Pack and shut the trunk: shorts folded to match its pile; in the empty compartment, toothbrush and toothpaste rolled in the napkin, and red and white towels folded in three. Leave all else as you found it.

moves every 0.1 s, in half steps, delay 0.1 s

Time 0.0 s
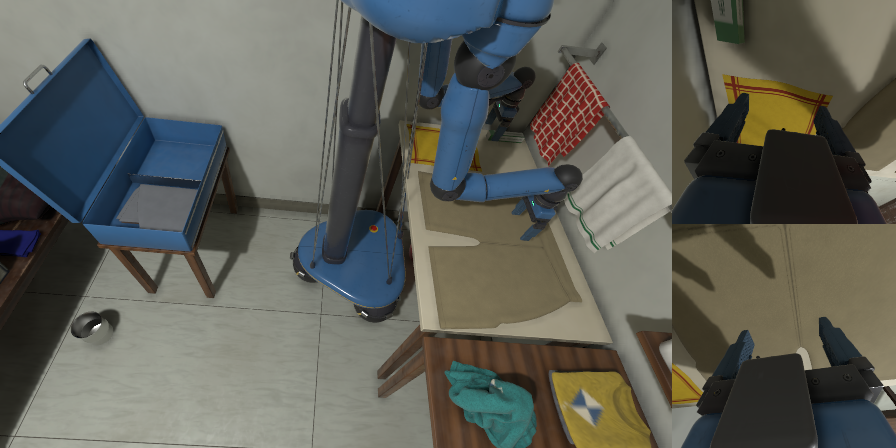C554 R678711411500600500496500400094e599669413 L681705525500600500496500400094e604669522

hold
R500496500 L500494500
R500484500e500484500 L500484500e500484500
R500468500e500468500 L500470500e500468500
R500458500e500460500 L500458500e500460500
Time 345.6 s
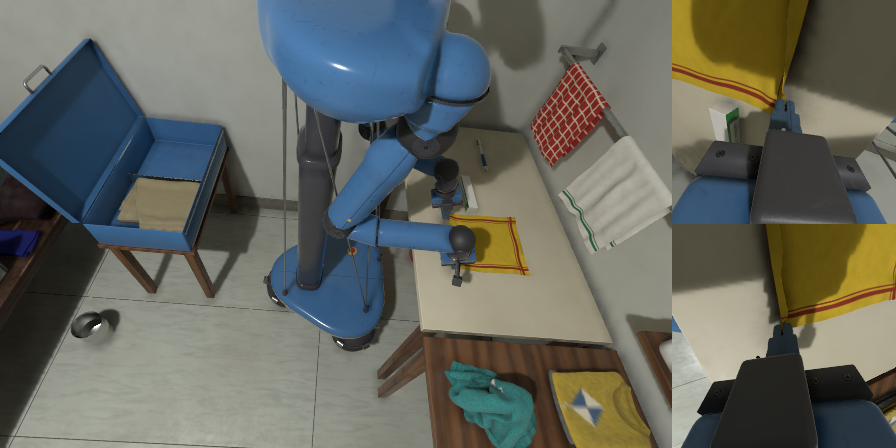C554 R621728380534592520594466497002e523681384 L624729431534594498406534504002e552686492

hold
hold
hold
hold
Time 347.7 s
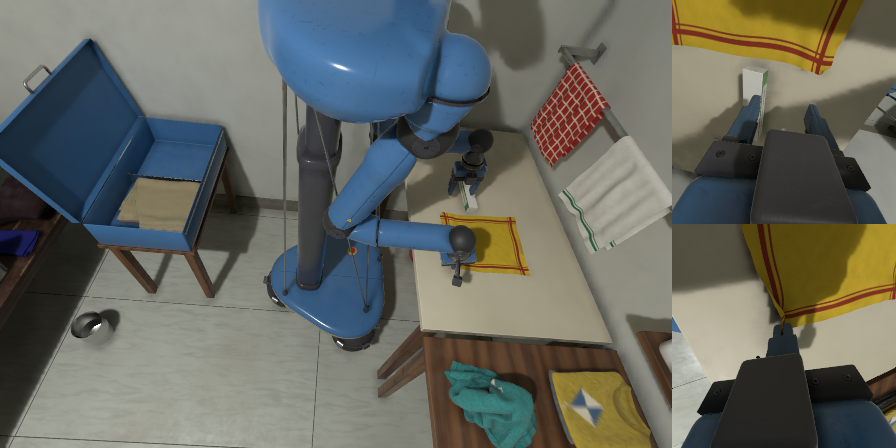C554 R621728380534592520594466497002e523681384 L637714450512599499401512503064e564686483

L535496547502500508500
L520500526502500504500
L506500508
R497500499
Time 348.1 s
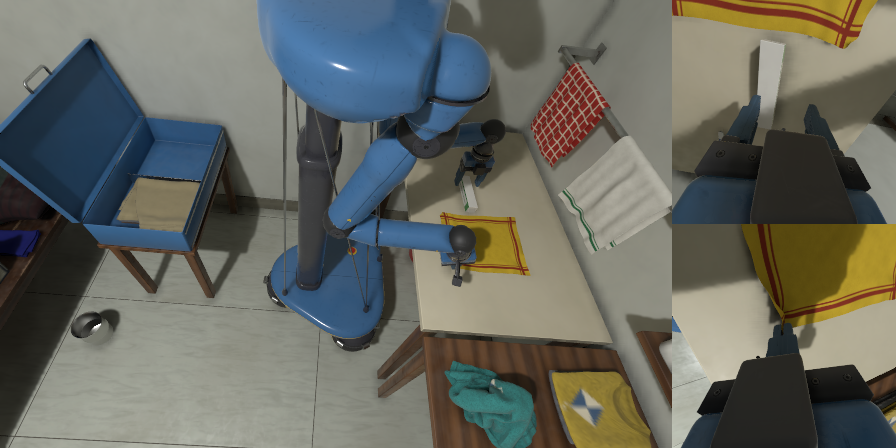C554 R622728380534592520594466497002e523681384 L643714458507600499400507504064e569686482

hold
R500500500
hold
hold
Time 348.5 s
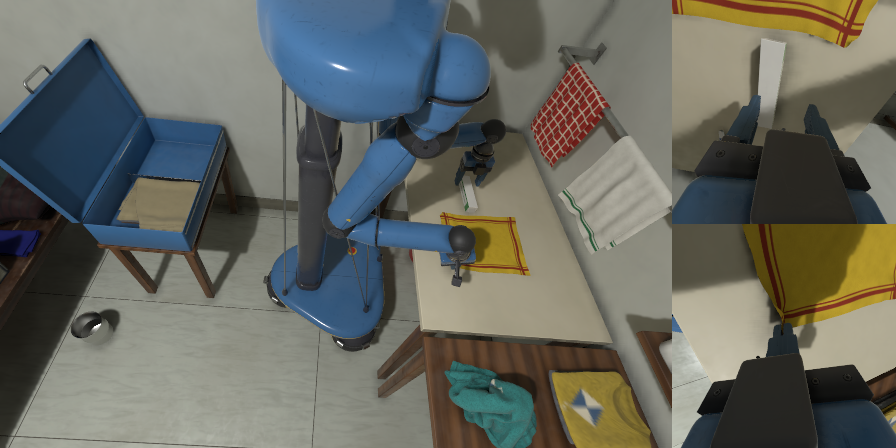C554 R621728380534592520594466497002e523681384 L643714458507600500400507503064e569686482

L510508502499500503500
L524518504499500507500
L533524504501500511500
L535526503503500510500
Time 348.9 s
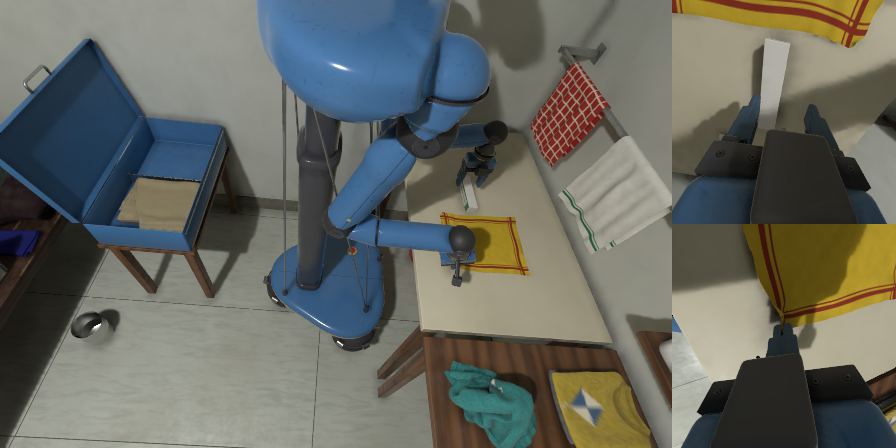C554 R621728380534592520594466497002e523681384 L647716459504600499400504503064e574685481

L526532503501500506500
L510540502
L500544500
L499544498
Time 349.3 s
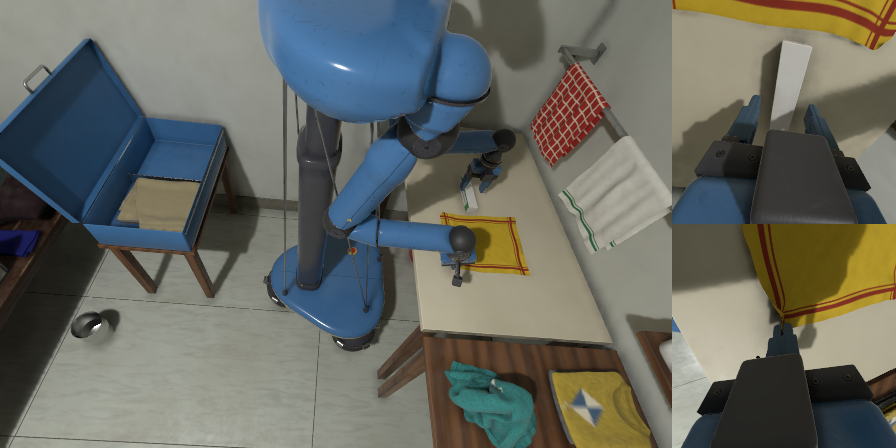C554 R622728380534592520594466497002e523681384 L651725459499600500400499503064e576684480

L500532500
hold
hold
hold
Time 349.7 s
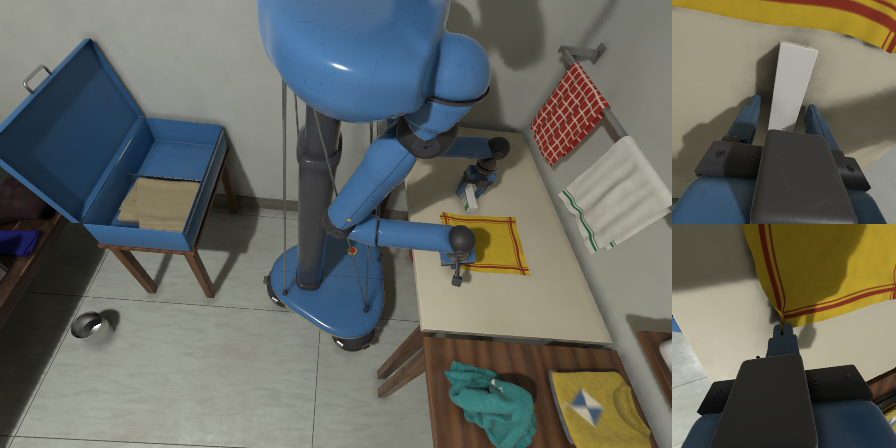C554 R621728380534592520594466497002e523681384 L651730459500600500400500503064e575684481

L500500500500500500495
hold
L500498500500500500495
hold
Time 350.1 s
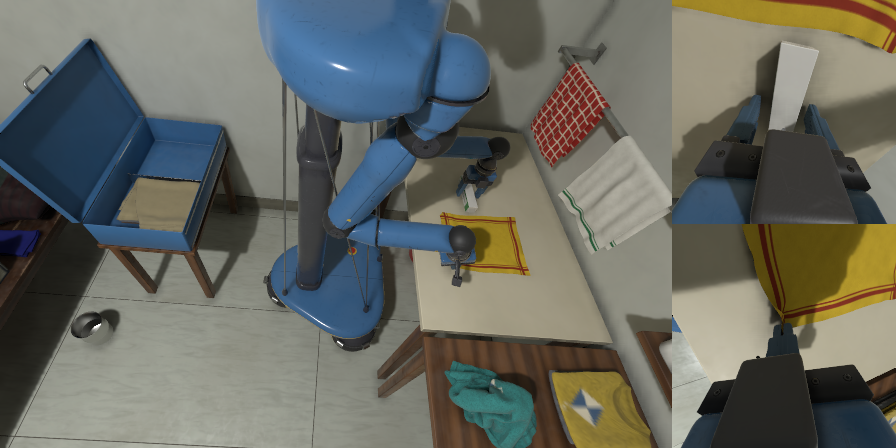C554 R621728380534592520594466497002e523681384 L651730459500600500400500503059e575684480

L500500500500500500495
hold
hold
hold
hold
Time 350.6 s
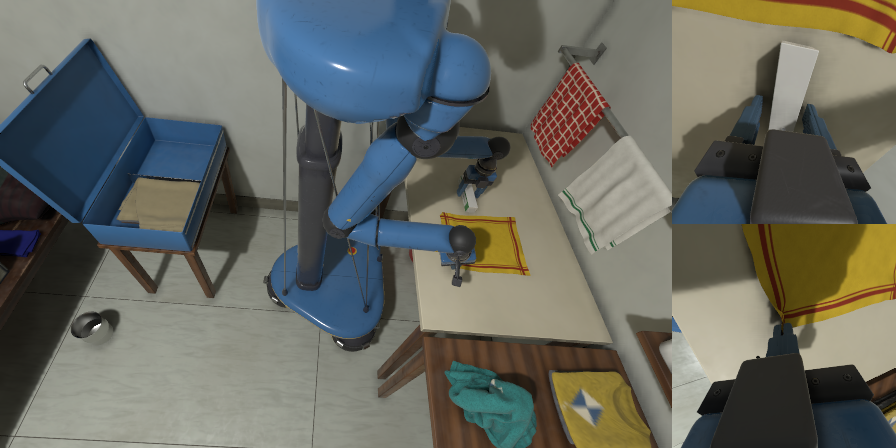C554 R621728380534592520594466497002e523681384 L651730459500600500400500503053e575684480

L500500500500500500495
hold
L500500500500500500495
hold
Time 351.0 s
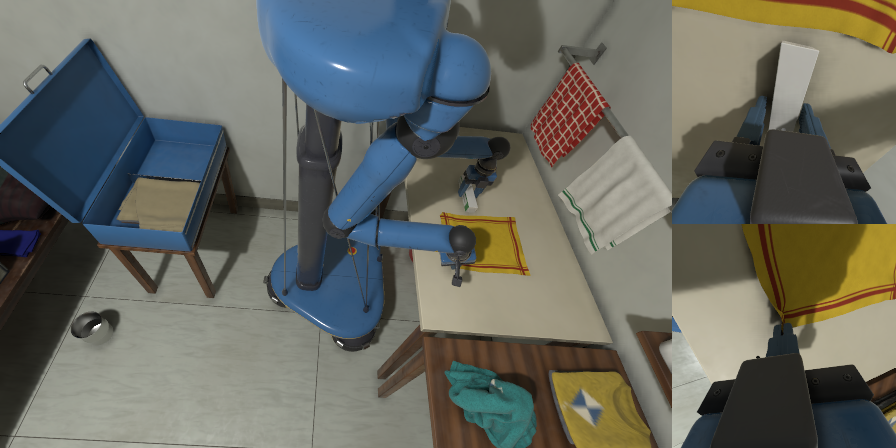C554 R621728380534592520594466497002e523681384 L651730459500600500400500503043e575684480

L500498500500500500495
hold
L500500500500500500495
hold
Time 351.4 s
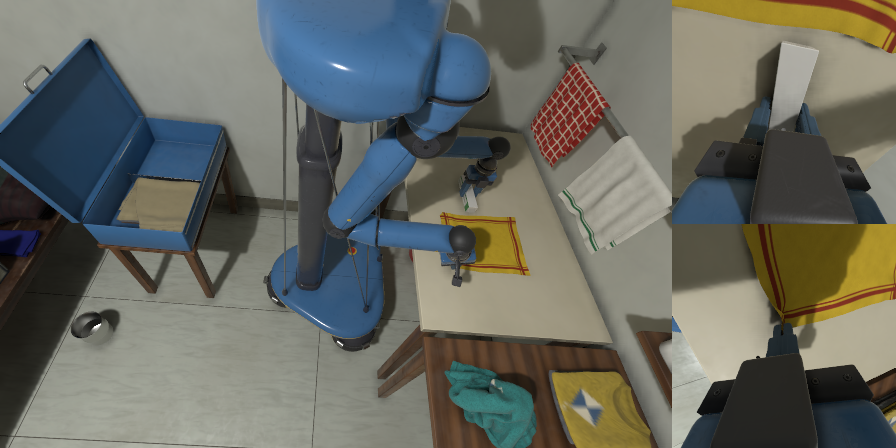C554 R621728380534592520594466497002e523681384 L651730459500600500400500503034e575684480

L500500500500500500495
hold
L500500500500500500495
hold
L500500500500500500504
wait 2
L499488498
L499478489
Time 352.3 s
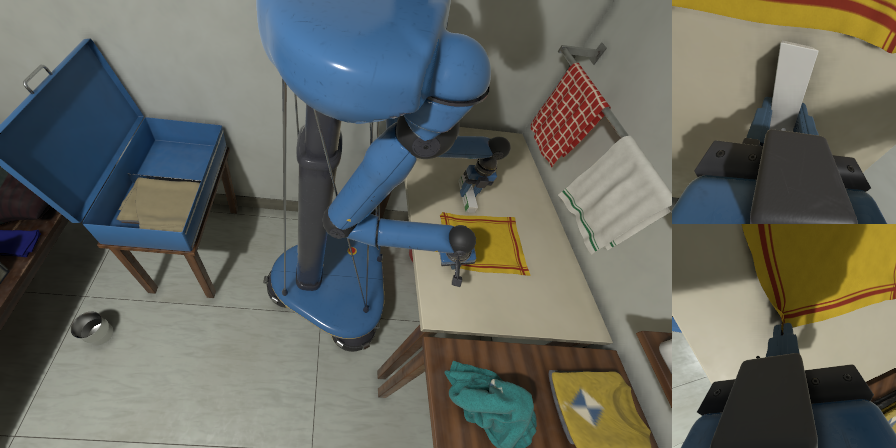C554 R621728380534592520594466497002e523681384 L651730459500600500400500503034e576684480

L498484456
L497494423
L497496410
L497498408
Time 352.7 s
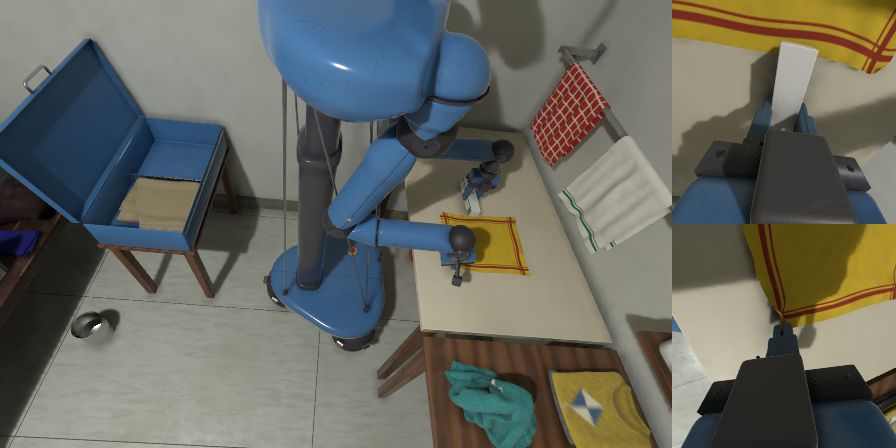C554 R621728380534592520594466497002e523681384 L651727450500600500400500503034e578684478

L495498409
L495498409
L495498409
L496498411
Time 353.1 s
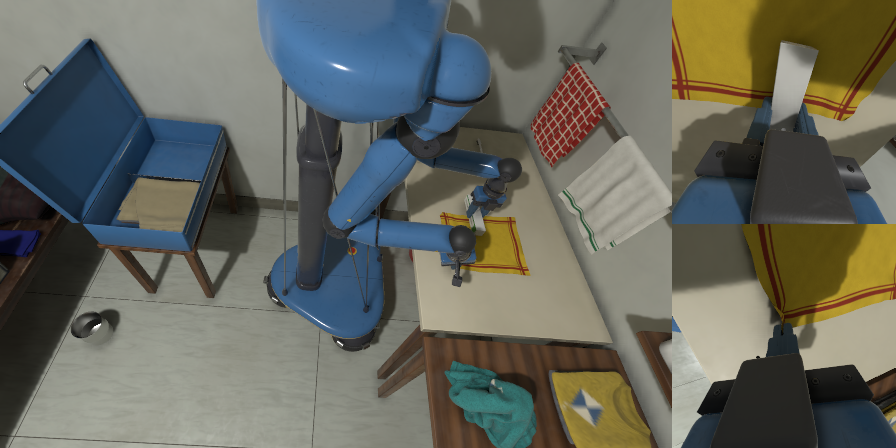C554 R621728380534592520594466497002e523681384 L650727429500600501400500503034e583681470

L497498410
L497500414
L498504447
L498508483
